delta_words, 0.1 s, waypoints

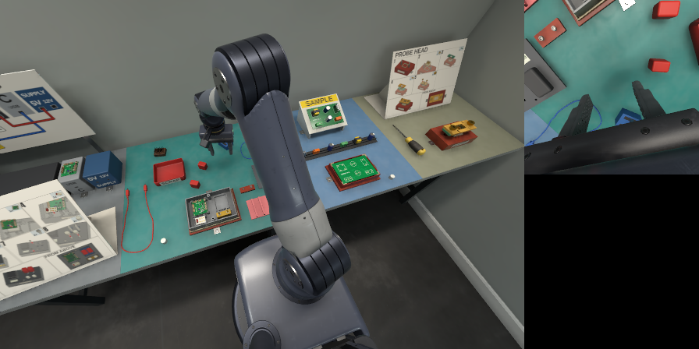R -156 617 507, 0 100 0, -100 0 -6, 60. Base. Head -17 57. Camera 732, 0 84 55, 100 0 0

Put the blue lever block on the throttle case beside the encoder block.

R left 8 away 77 ccw 26 B500500500
